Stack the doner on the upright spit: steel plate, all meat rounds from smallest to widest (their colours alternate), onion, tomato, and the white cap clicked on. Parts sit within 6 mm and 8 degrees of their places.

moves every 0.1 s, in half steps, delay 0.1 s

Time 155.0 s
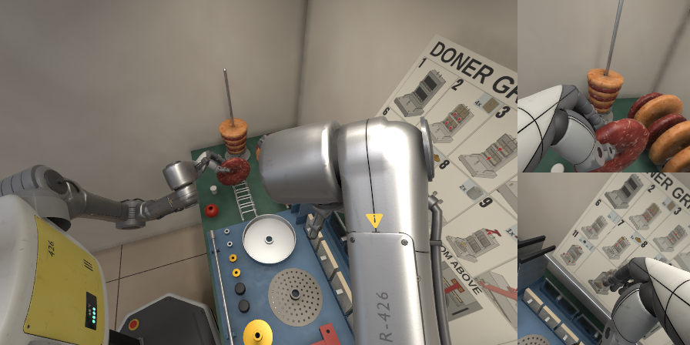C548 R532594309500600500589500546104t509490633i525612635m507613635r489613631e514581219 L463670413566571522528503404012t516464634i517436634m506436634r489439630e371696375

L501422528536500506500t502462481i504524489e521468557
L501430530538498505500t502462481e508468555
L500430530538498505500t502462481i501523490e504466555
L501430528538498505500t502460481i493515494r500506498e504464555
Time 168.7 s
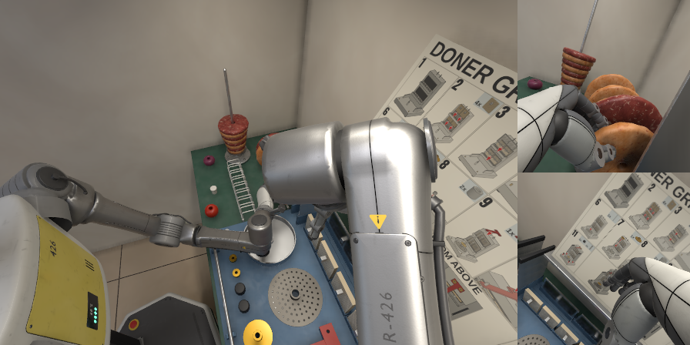C548 R533595309500600500589500546104t509490633i525612635m507613635r489613631e514581218 L516691396568552552552517416014t516465634i523436635m506435635r488434631e411690355

L456446494483526493500t503463482i499521491e448508561
L460438494483528493500t503462482m500510496e456496579
L469418494487524495500t503462481e482484570
L473398494496516498500t503461481i498519492e510478544
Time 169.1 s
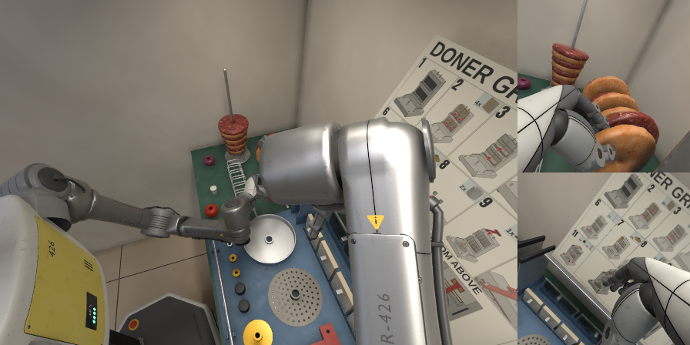C548 R532595308500600500589500546104t509490633i525612635m507613635r489613631e514581218 L507680394578554531534504406013t516466634i524437634m506437634r489435630e400692367

L470388492511506504500t503462481e529476530
L466390491526498507500t502462481r500503499e538476519
L464392494534492509500t502462482e540480502
L462394499535490510500t502462482e539484487
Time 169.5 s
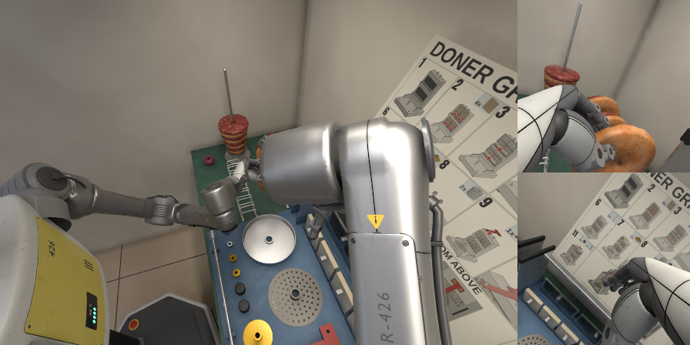C548 R533595308500600500589500546104t509490633i525612635m507613635r489613631e514581218 L501658392579554529527511405013t516465634i524436635m506436634r489435630e404688374

L461396504535490510500t502462482e537480500
L465398510535492510500t502462482e534476512
L465402517537492511500t502462482e529480509
L467406523537490511500t502462482e524482511
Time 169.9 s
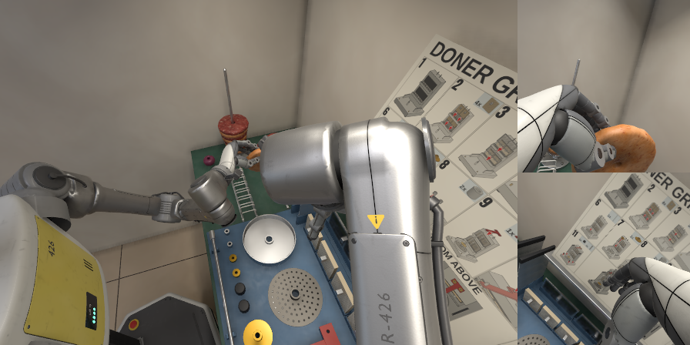C548 R533595308500600500589500546104t509490633i525612635m507613635r489613631e514581218 L493635394572551547530538413013t516465634i524436635m506436634r488435630e412683374

L470410529538490510500t502462482e516484513
L472414539537492511500t502462482i498520491e507488513
L471420548535492510500t502462482e497486530
L474424556535492510500t501462482
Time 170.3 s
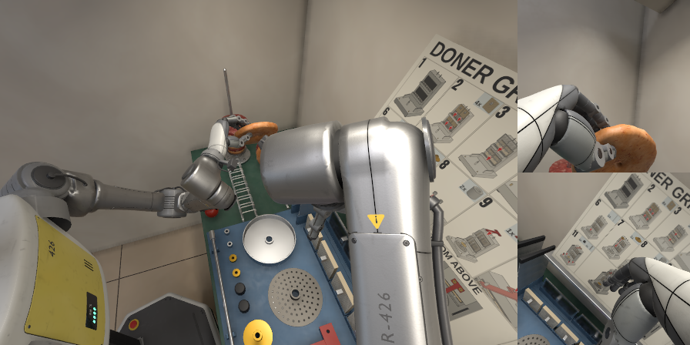C548 R533595309500600500589500546104t509490633i525612635m507613635r489613631e514581218 L487616401564542564530563428013t516465634i525436635m506436634r488435631e416680377

L476432569537492511500t501462482
L478438577536492513500t501462482i495519492
L475446582536492513500t501462482e443464590
L474452584536494513500t501462481e428464588
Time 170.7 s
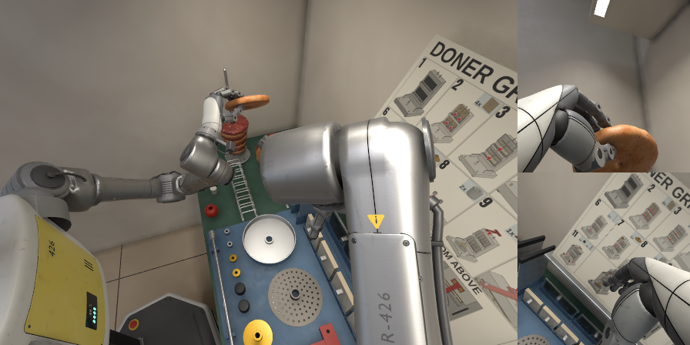C548 R533595309500600500589500546104t509490633i525612635m507613635r489613631e514581218 L482601416556530577527582449013t516465634i526437635m506436634r489434631e411673391

L471462585535494515500t501463482i497521491e417466580
L469470586535494515500t501463482i498521490e407466572
L465482588535494515500t501463482i498522490e398466565
L461492588534494517500t501463482e389466555
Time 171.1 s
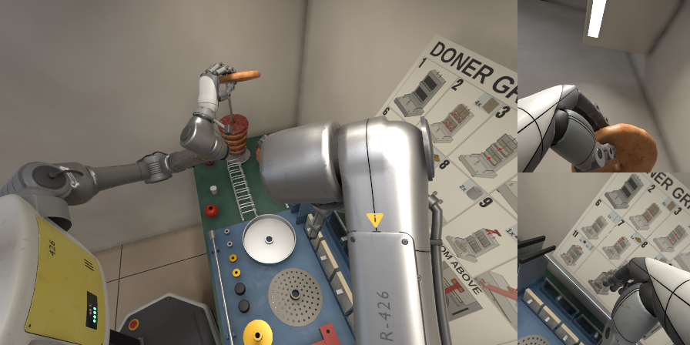C548 R532595309500600500589500546104t509490633i525612635m507613635r489613631e514581218 L476592435549515586518595473013t516465633i524435635m506436635r488435631e394666409

L456504588533492518500t501463482i496520491r500504499e386464545
L455514582532492517500t501463482e391464536
L457520570526494515500t501463482e407468524
L467518552518496512500t501463482i497521490r500505499e432474515
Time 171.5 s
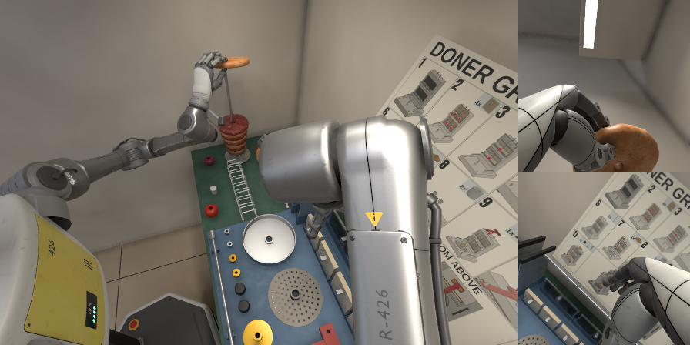C548 R532594309500600500589500546104t509490633i525612635m507613635r489613631e514581218 L467593455544499590506600498013t516465633i524436635m506436635r488435631e369658420

L482508524511498506500t500463482
Lt500463482
Lt500464482i500524489r500504499
Lt500464482
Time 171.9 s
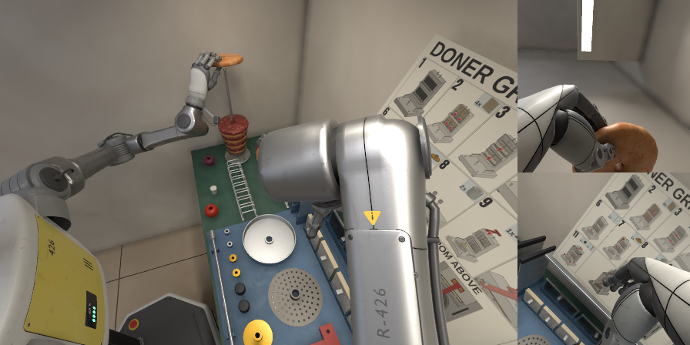C548 R532594309500600500589500546104t509490633i525612635m507613635r489613631e514581218 L463595463542494590500600507013t516464633i521435635m506436635r488436631e360655422

Lt499464482r500504499
Lt499464483
L498494495t499464483r501505498
Lt499464483
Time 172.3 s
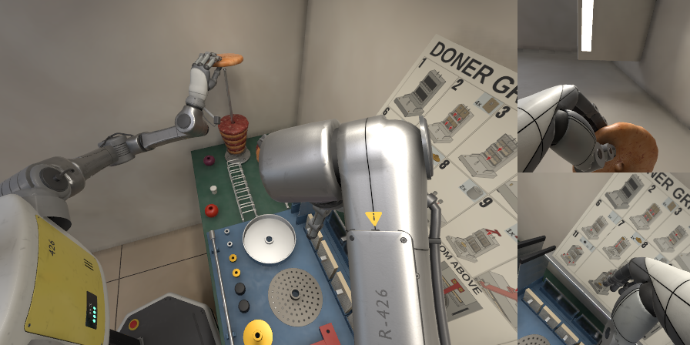C548 R532595309500600500589500546104t509490633i525612635m507613635r489613631e514581218 L463595462542494590500600506013t516465633i521435635m506436635r488437631e360655422

L498494495t499464483
Lt498464483
Lt498464483
Lt498464483
L497502496506500501500t498464483
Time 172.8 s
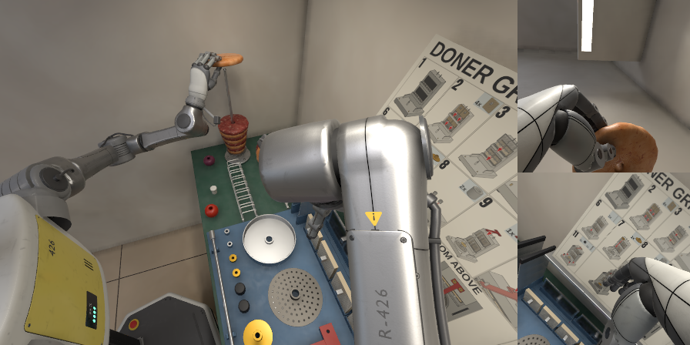C548 R532595309500600500589500546104t509490633i525612635m507613635r489613631e514581218 L463595462542494590500600506013t516465633i521435635m506436635r489437631e360655422

L499510497513500501500t497464483
L499520497518500501500t497464483m500510496
L498526499522500501500t497464483
L498526499518502501500t497464483
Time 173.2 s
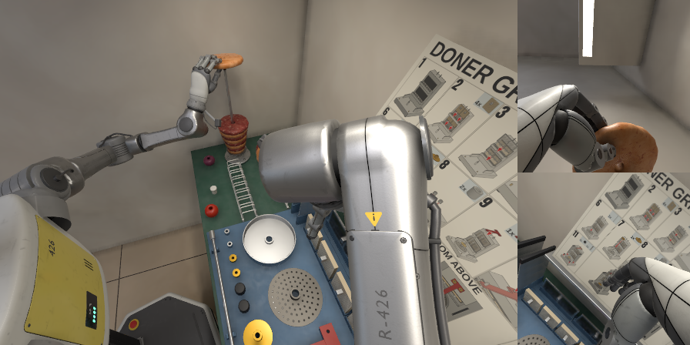C548 R532595309500600500589500546104t509490633i525612635m507613635r489613631e514581218 L463598462542488590500599514013t516465633i521435635m506436635r489437631e358655421

L499526497509502500500t497464483
L499526497t496464483
L499528497t496464483
L499542497t496464483
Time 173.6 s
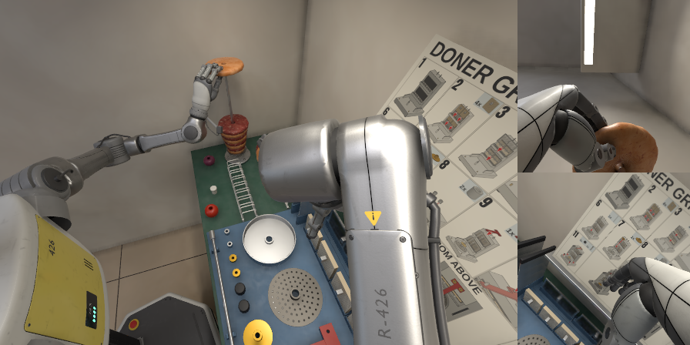C548 R532595309500600500589500546104t509490633i525612635m507613635r489613631e514581218 L463604462543481588500598521013t516465633i521435635m506436635r489437631e355655421

L499566497t496464483
L499586497t496464483
L499598497t495464483e503528481
L499602497t495464483e506528481
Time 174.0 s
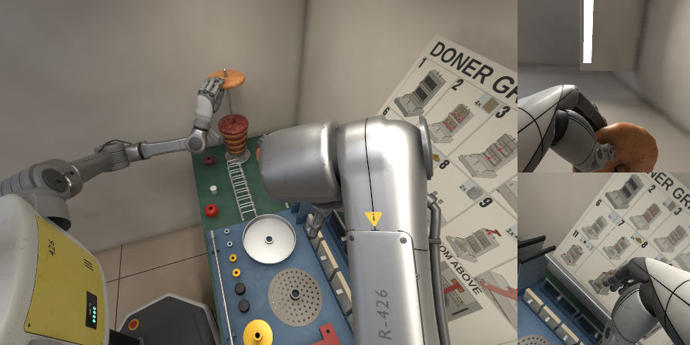C548 R532595309500600500589500546104t509490633i525612635m507613635r489613631e514581218 L463618462543481588500598521013t516465633i521435635m506436635r489437631e354660418

L499604497t495464483r500505498e512532479
L499598497t495464483e514532478
L499592497t494464483e518530480
L499578497t494464483e519524483
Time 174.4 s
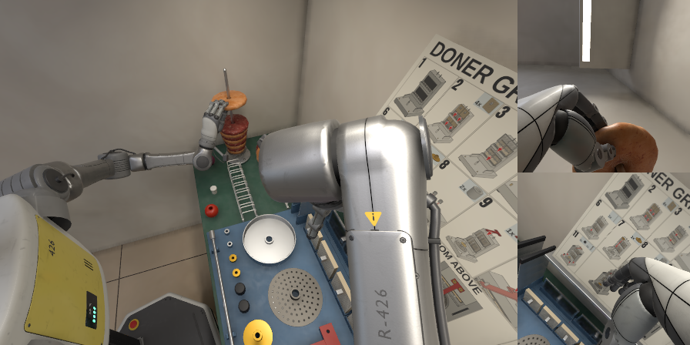C548 R532595309500600500589500546104t509490633i525612635m507613635r489613631e514581218 L463642462543481588500598522013t516465633i521435635m506436635r489437631e355667413

L499562497t494464483
L499536497t496481493i501513495m500505498r500502499
Lt500499500i500500501m500501500r500501500
L498496495t500501500i500499500m500499500r500499500
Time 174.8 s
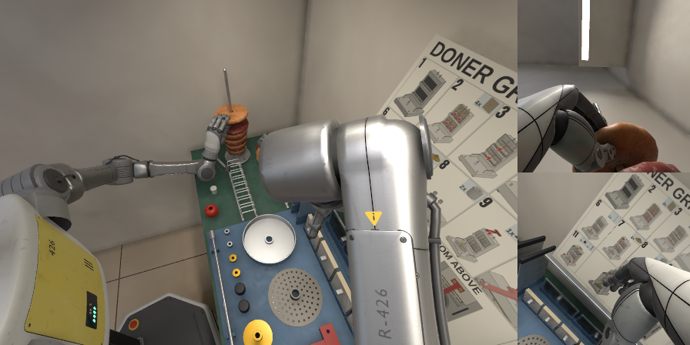C548 R532595309500600500589500546104t509490633i525612635m507613635r489613631e514581218 L463656462543481588500598522013t516465633i521435635m506436635r488437631e358671410

L496492491
L495496493t500499499i499500499m500499499r500499500
Li499499500m500499500r500498500
Lt500500499i499495500m500495500r500494500
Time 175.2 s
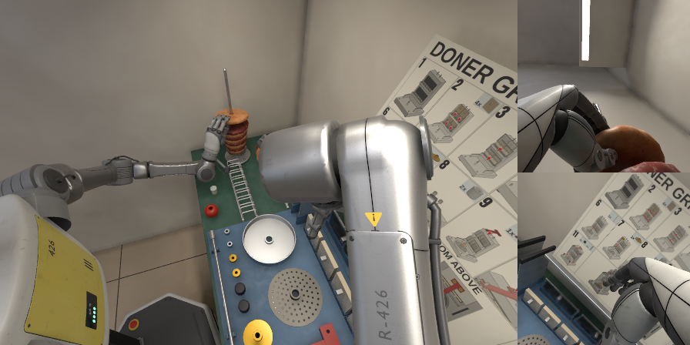C548 R532595309500600500589500546104t509490633i525612635m507613635r489613631e514581218 L463656461543481588500598521020t515471634i521433635m506435635r488436631e357671409

Lt500502500i501493500m500493501r500491500
Li502495500m500493500r500492500
hold
L494500490i503500500
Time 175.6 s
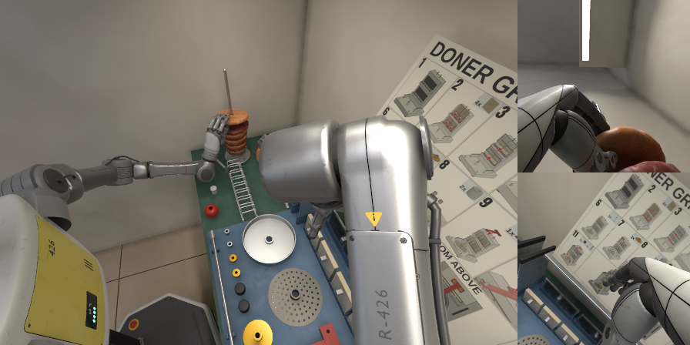C548 R532595309500600500589500546104t509490633i525612635m507613635r489613631e514581218 L463656461543481588500598522030t515474634i521427635m506428635r488428631e357671409

L489504478t500498500
L484508466t501497500i502500500
L484510464
L482510458t501497500
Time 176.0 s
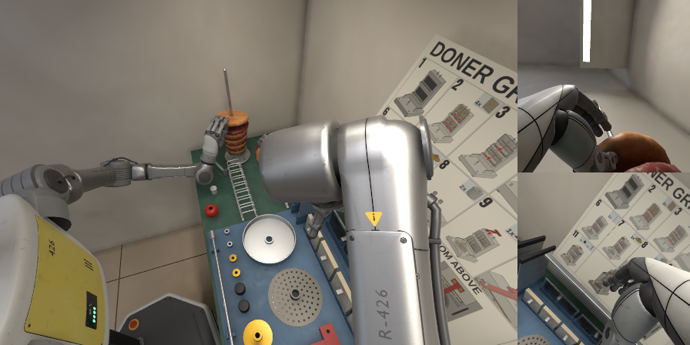C548 R532595309500600500589500546104t509490633i525612635m507613635r489613631e514581219 L461657457543481588500598522031t515474634i524427635m506426635r488426631e355673408

L476504448t501496500
L489482453502498496500t500502500i500495500m500496500r500496500
L517452473506498494500t499508500i500492500m500492500r500492500
L547432494507498495500t498511500i500490500m500491500r500490500
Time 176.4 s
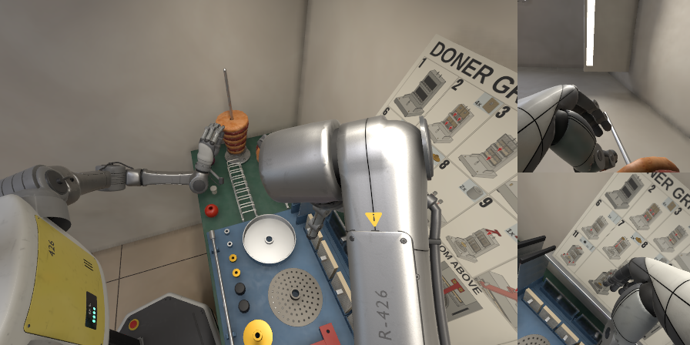C548 R532594309500600500589500546104t509490633i525612635m507613635r489613631e514581219 L457658448542480588500598522029t515471634i525426635m506426635r488425631e351675405

L565426511505498496500
L574426518500500500500m500497500
L580432517494504506500t500501500
L577444513488506514500
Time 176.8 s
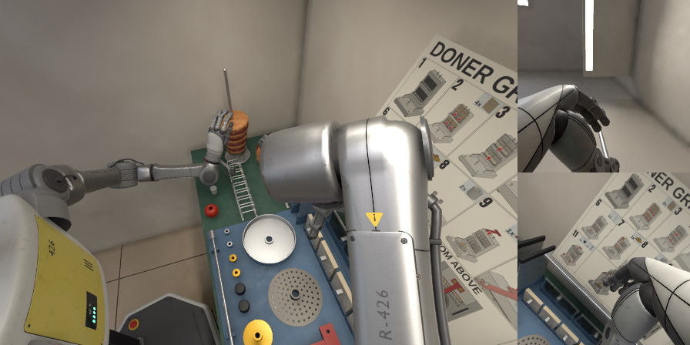C548 R533595309500600500589500546104t509490633i525612635m507613635r489613631e514581219 L470643449541477588502597524049t513482634i525416635m506417635r488416631e363673408

L570464506479508521500
L559484501477510526500
L547498494476510528500
L536508493476510528500
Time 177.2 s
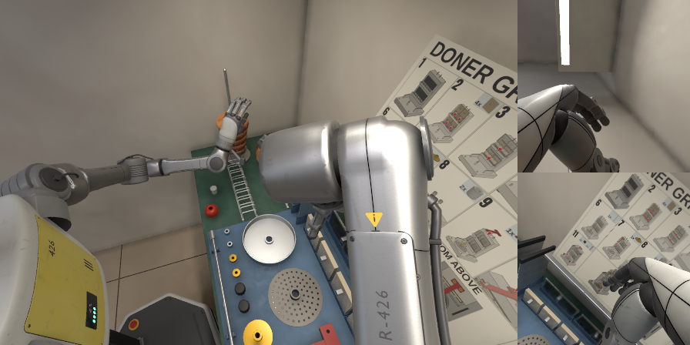C548 R532595309500600500589500546104t509490633i525612635m507613635r489613631e514581219 L486636452547494588490599512049t513482634i525416635m506417635r488415631e373671410

L530514491476510528500e511502497
L527518492474508527500e512498500
L525520491474508527500
L525518491476510528500
